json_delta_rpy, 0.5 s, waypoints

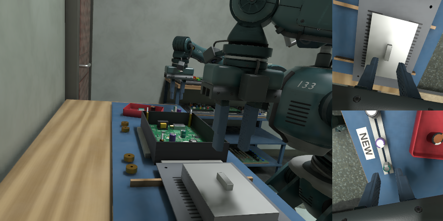R 381 -327 86, -1 -1 -100, 100 1 -1, 28. L 454 302 136, 0 1 -100, -100 -1 0, 34. Base. Camera 648 643 272, -22 -94 -24, -97 20 10

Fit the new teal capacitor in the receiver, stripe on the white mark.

{"right": {"position": {"x": -3.2, "y": -2.0, "z": -44.2}}, "base": {"forward": -0.1, "left": 0.0, "turn_left": 0.0}}
